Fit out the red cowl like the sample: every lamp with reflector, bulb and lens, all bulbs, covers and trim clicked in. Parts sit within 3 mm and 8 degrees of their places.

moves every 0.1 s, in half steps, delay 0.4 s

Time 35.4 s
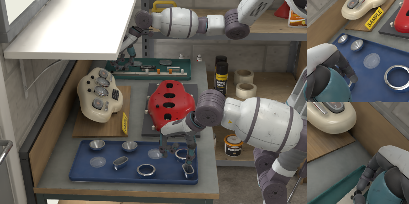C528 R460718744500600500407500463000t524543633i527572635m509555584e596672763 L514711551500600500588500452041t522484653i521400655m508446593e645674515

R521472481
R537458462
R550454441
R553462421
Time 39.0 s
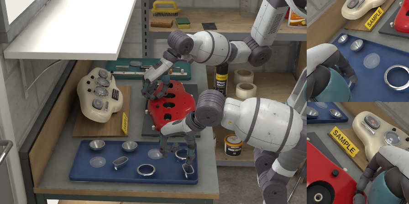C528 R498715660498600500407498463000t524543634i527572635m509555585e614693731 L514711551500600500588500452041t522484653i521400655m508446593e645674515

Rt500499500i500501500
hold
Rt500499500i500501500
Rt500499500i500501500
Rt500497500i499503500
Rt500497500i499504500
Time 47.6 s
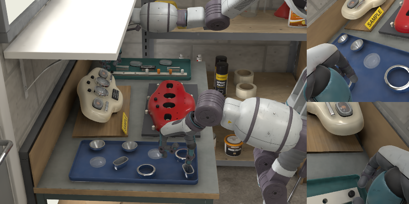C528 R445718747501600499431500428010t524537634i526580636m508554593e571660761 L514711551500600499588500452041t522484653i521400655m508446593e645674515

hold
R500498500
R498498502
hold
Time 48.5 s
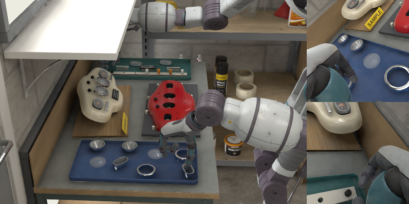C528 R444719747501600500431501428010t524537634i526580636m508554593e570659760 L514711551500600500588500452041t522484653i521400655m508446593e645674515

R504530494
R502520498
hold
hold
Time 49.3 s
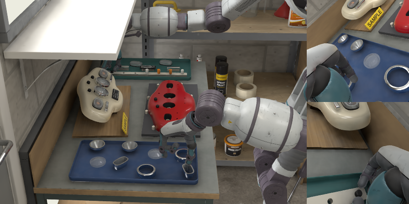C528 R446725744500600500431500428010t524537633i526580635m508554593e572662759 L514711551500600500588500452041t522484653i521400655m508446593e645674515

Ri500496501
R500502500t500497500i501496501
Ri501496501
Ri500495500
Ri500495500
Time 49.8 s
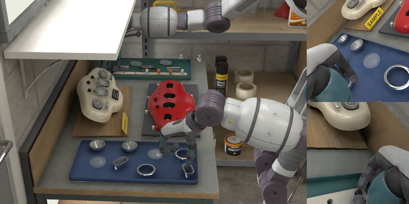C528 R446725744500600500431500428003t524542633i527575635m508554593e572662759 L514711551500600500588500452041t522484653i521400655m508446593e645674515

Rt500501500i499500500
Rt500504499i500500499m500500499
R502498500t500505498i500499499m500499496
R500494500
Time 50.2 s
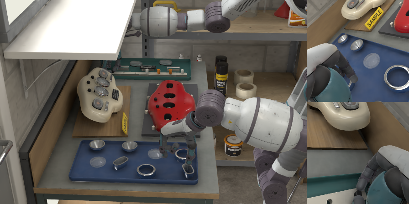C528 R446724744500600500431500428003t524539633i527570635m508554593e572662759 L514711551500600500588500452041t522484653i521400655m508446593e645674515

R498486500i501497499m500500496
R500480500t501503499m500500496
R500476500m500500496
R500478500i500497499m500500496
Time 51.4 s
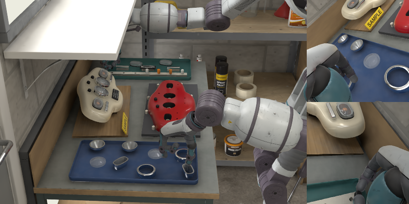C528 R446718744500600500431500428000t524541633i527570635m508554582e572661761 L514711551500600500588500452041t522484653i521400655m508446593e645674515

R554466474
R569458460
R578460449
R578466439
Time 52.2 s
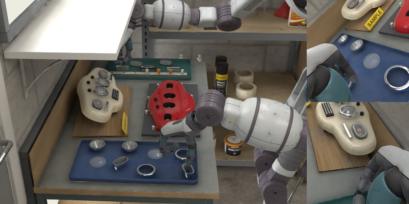C528 R464708733499600501431500428001t524541633i527570635m508555581e590665769 L514711551500600500588500452041t522484653i521400655m508446593e645674515

R562500412
R560500412
R562500410
R562500410e530528474
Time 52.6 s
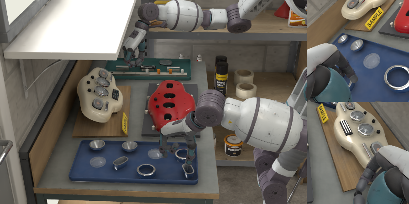C528 R478705716499600500431499427001t524541633i527570635m508555581e600669769 L514711551500600500588500452041t522484653i521400655m508446593e645674515

R558504410498500500500e526532468
R550510409e520532463
R540522410e513532459
R526526416e505532454
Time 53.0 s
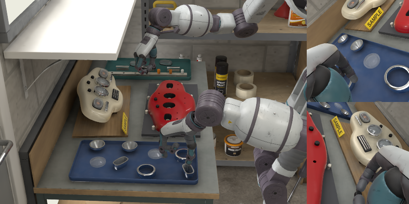C528 R490705699499600500431499427001t524541633i527570635m508555581e605672767 L514711551500600500588500452041t522484653i521400655m508446593e645674515

R518530437
R510524463
R503512484
hold
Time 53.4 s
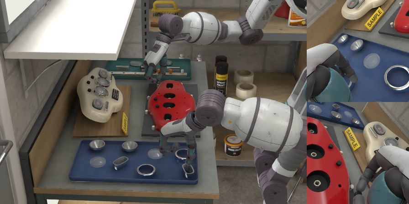C528 R499708681499600500431499427001t524541633i527570635m508555581e610679760 L514711551500600500588500452041t522484653i521400655m508446593e645674515

hold
hold
R500506502
R500510502500500502500
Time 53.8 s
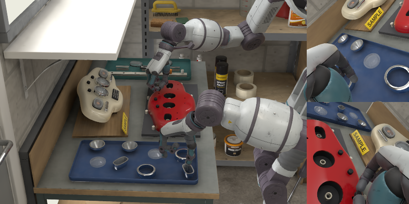C528 R501712673499600500431499427001t524541633i527570635m508555581e610683754 L514711551500600500588500452041t522484653i521400655m508446593e645674515

R500512500
R500508500
R500508500
R500508500
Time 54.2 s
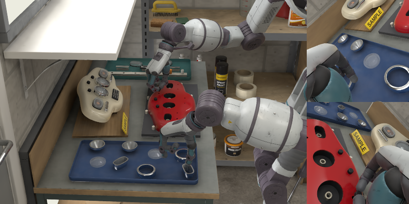C528 R501713674499600499431499427001t524541633i527570635m508555581e610683754 L514711551500600500588500452041t522484653i521400655m508446593e645674515

R500506500
R500504500
hold
hold
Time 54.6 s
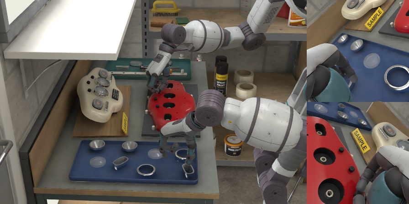C528 R501715674498600499431498427001t524541633i527570635m508555581e611683754 L514711551500600500588500452041t522484653i521400655m508446593e645674515

R500504500
hold
R500502500
hold
hold
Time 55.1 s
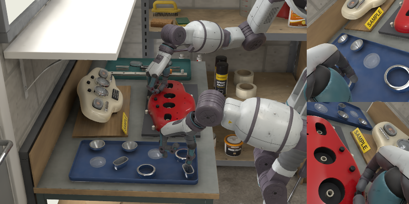C528 R501715674498600499431498427001t524541633i527570635m508555581e612683754 L514711551500600500588500452041t522484653i521400655m508446593e645674515

hold
Rt500502500i500498499
Rt500501500i500499500
R500498500t500499500i500501500
hold
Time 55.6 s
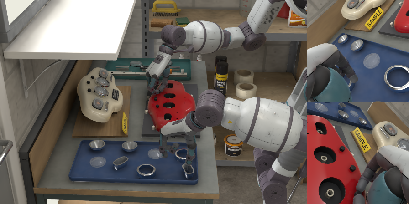C528 R501716674498600499431498427001t524541633i527570635m508555581e612683754 L514711551500600500588500452041t522484653i521400655m508446593e645674515

Rt500499500i500501500
Rt500498500i500502500
Rt500496500i499504500
Rt500497500m500500501
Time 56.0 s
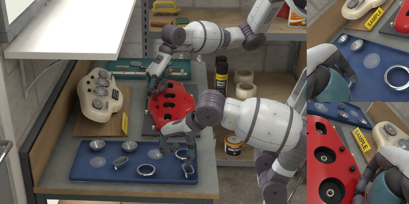C528 R501716673498600499431498427002t524540633i527570635m508555581e612683754 L514711551500600500588500452041t522484653i521400655m508446593e645674515

Rt501500500i499504500m500499506
Rt501502500m500500507
Rt500503500m500500508
Rm500500506
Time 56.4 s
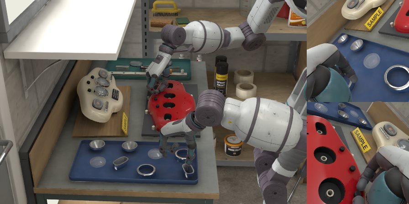C528 R501716674498600499431498427005t524538633i527573635m508555581e612683754 L514711551500600500588500452041t522484653i521400655m508446593e645674515

R500496500
R500490500m500500502
R500488500
R500490500502500498500
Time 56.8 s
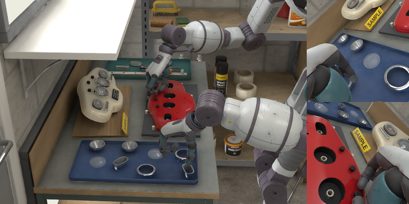C528 R501716674498600499431498427007t525539633i526577635m508554588e612683754 L514711551500600500588500452041t522484653i521400655m508446593e645674515

R500492500m500500501
R500496500502500498500
R500500500
hold
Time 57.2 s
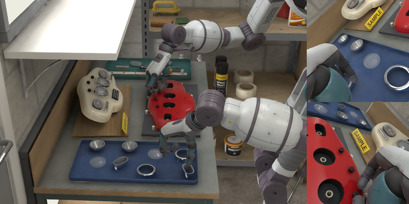C528 R501714674498600499431498427006t524540633i526577635m508554592e611683754 L514711551500600500588500452041t522484653i521400655m508446593e645674515

hold
Rt500503500i500497500
Rt500505500i501495500
Ri501495500
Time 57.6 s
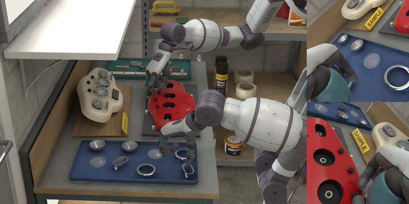C528 R501713674499600501431500427005t524540633i526577635m508554593e610682754 L514711551500600500588500452041t522484653i521400655m508446593e645674515

Rt500503500i501495500
Rt500503500i500495500
Rt500503500i500495500
Rt500504500i500495500
Rt500504500
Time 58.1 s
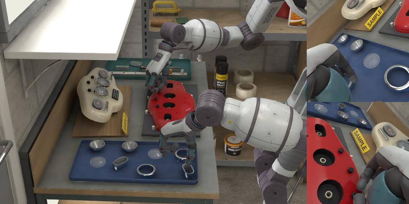C528 R501713674499600501431500427000t524544633i527572635m508554593e610682754 L514711551500600500588500452041t522484653i521400655m508446593e645674515

Rt500504500
R500504498t500502498i500497498
R498512498500500498500t500502498m500500497
R500522498m500500496
R500528500m500500496
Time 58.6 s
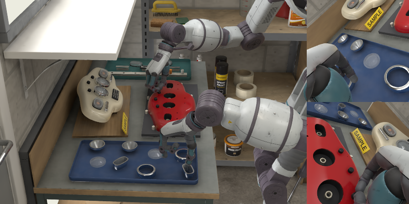C528 R501713674499600501431500427000t524549634i528566636m508554593e610682754 L514711551500600500588500452041t522484654i521400655m508446593e645674515

R502536502t501509497i501492497m500500497
R502544502t503516493i503486493m500500496
R502548502t504520491i504483491m500500496
R502548500m500500496
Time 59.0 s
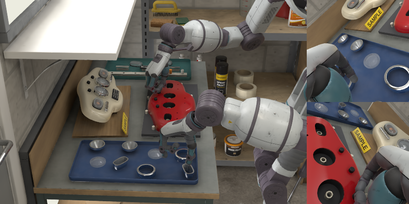C528 R501715673500600501431500427000t524549632i528565634m509554590e610683753 L514711551500600500588500452041t522484653i521400655m508446593e645674515

Ri503483492m500500496
R500548500t504519492m500500496
hold
Rm500501498
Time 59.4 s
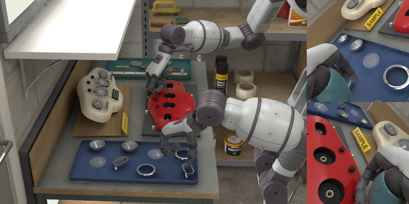C528 R501715673499600500431500427000t523549630i528564632m509554585e610683753 L515711551500600500588500452041t522484653i521400655m508446593e645674515

Ri503484492m500501498
R502536502t503514495i502489495m500501501
R502522502t502503500i500501501m500499507
R502510502t501492503i498511503m500499511
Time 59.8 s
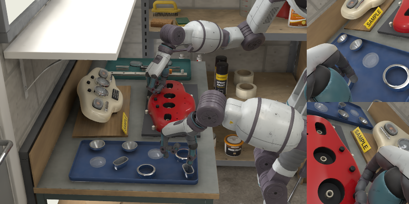C528 R501715673500600500431500427000t523549630i529563632m509554581e609683753 L515711551500600500588500452041t522484653i521400655m508446593e645674515

R502498502t501490503i498513503m500500506
R502490502t501488504i498511504m500501507
R502486502500500502500t501490504i499506502m500500503
R502488502t500497501m500500503
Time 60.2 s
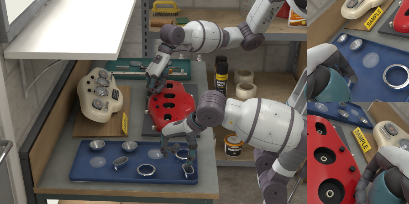C528 R501715673500600500431501427000t523549630i528564632m509555582e609683753 L515712551500600500588500452041t522484653i521400655m508446593e645674515

Rt500501500
R500502500
Ri500499500
hold
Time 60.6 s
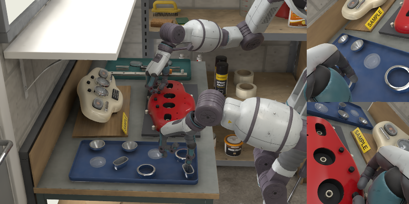C528 R501714673500600501431501427007t524538634i526577635m509554592e609682754 L514711551499600500588500452041t522484653i521400655m508446593e645674514

hold
hold
R502504500
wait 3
R503488512500496500500e503496508
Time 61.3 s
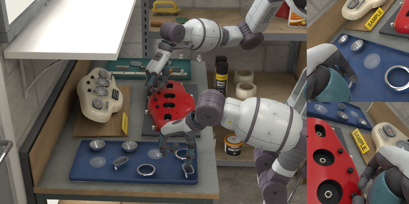C528 R501713674500600501431500427006t524539634i526577636m509554592e609682754 L514711551499600500588500452041t522484653i521400655m508446593e645674514

R508476531500492500500
R512480561500484500500
R518494587500478498500
R521500606500476498500
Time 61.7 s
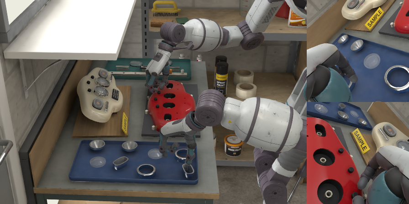C528 R501713674500600501432500427006t524539634i526577636m509554593e609682754 L514711551500600500588500452041t522484653i521400655m508446593e645674515

R523502612498476498500e533444576
R523502614500476500500e533444570
R523502612500474500500e530444564
R523500612500474498500e526442558
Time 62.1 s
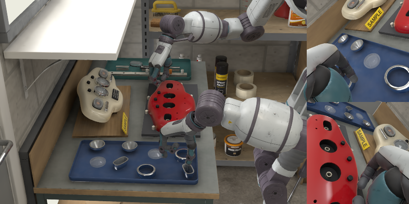C528 R504709688499600501441501419006t524539634i526577636m509554593e612676764 L514711551500600500588500452041t522484653i521400655m508446593e645674515

R523502612500476498500
R523502614500476498500 L500502500500500498500
R523504614500476498500
R523502612500476498500 L500500500
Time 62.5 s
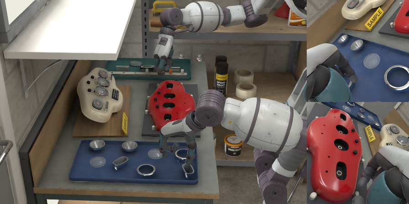C528 R509709714499600501459500409006t524539634i526577636m509554593e620661782 L514711551499600500588500452041t522484653i521400655m508446593e645674514

R521504608502476498500
R520520596502476498500
R517538577502476498500
R511550547502480496500
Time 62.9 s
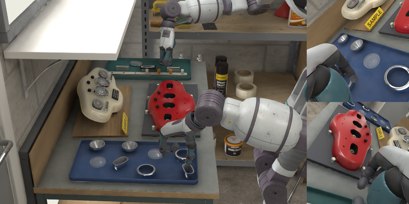C528 R514709737499600500476500403006t524539634i526577636m509554593e625650791 L514711551500600500588500452041t522484653i521400655m508446593e645674514

R505544522502486498500
R502528506
hold
hold
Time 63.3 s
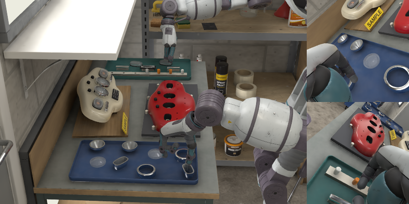C528 R517714753499600500491500400006t524539634i526577636m509554592e625646794 L514711551500600500588500452041t522484653i521400655m508446593e645674514

hold
hold
hold
R498500500
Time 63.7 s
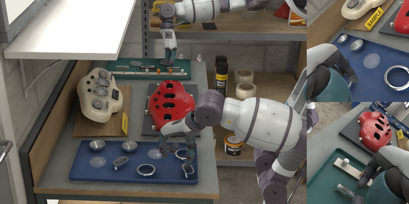C528 R518719755499600501495501400006t524539634i526577636m509554593e624648793 L514711551500600500588500452041t522484653i521400655m508446593e645674514

hold
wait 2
R512508497
R522518493500500498500
R520524493
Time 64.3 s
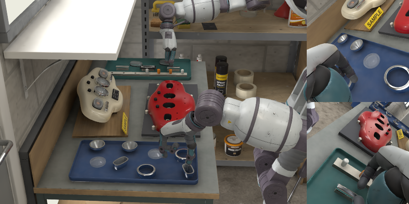C528 R518719755500600501495501400006t524539634i526577636m509554593e623648792 L514711551500600500588500452041t522484653i521400655m508446593e645674514

R508524497
R502518498
hold
hold
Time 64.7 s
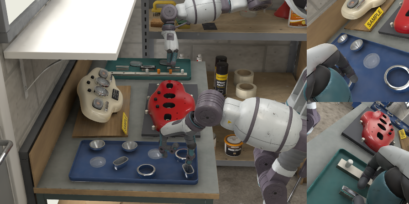C528 R521722754500600501495501400006t524539634i526577636m509554593e626648792 L514711551500600500588500452041t522484653i521400655m508446593e645674514

hold
Rt499501500i500498500
Rt500505500i501495500
Ri501495500
Rt500505500i501495500
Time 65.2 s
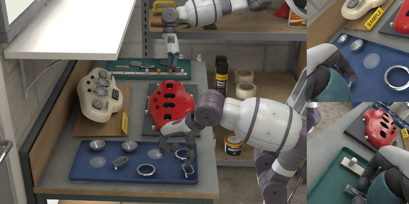C528 R521724754500600501495501400006t524539634i526577636m509554593e626649792 L514711551500600500588500452041t522484653i521400655m508446593e645674514

Rt500499499i500499499
Rt500502498i500497498m500500499
Rt501505497i501494497m500500496
Rt501508496i501493496
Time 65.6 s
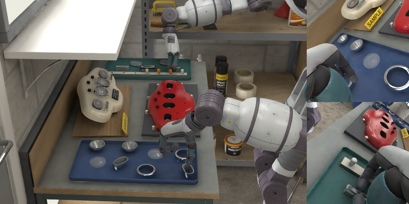C528 R521724754500600501495501400000t524543634i527572636m509554593e626649792 L514711551500600500588500452041t522484653i521400655m508446593e645674514

Ri501494497m500500496
R500496500t501508497i501493497m500500496
R500492500m500500496
R500486500m500500496
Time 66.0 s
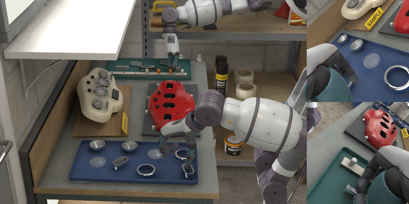C528 R521724754500600501495501400000t524543633i527571635m509554590e626649792 L514711551500600500588500452041t522484653i521400655m508446593e645674514

R500482500i502492496m500500496
R500476500
R500476500m500500496
R500482500
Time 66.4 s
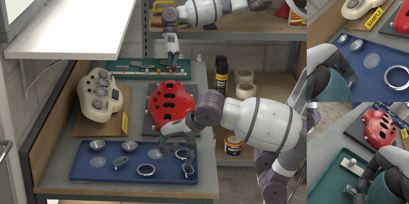C528 R521723754500600501495501400000t524544633i527571635m509555585e626649792 L514711551500600500588500452041t522484653i521400655m508446593e645674514

R500488500
Rm500501499
hold
R500500500
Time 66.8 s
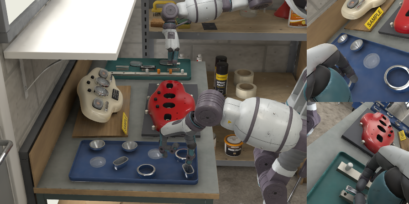C528 R521718754500600501495501400000t524544633i528570635m509555580e626647793 L514711551500600500588500452041t522484653i521400655m508446593e645674514

hold
R500496500
R500480494498506500500
R499462484498514500500
R498452464500524500500
